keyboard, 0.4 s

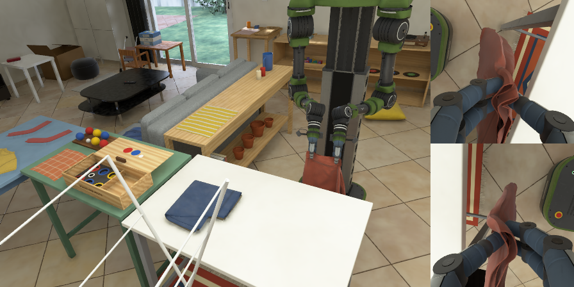R 408 964 1388, -4 99 -13, 32 14 94, 0, tips 0 -5 145, 12 10 148, -12 11 148. L 514 964 1329, -8 98 -19, -35 -21 -92, 0, tips 0 7 145, 12 -8 147, -12 -6 148. Base. Camera 1852, -5 52 85, 100 9 0

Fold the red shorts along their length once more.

-
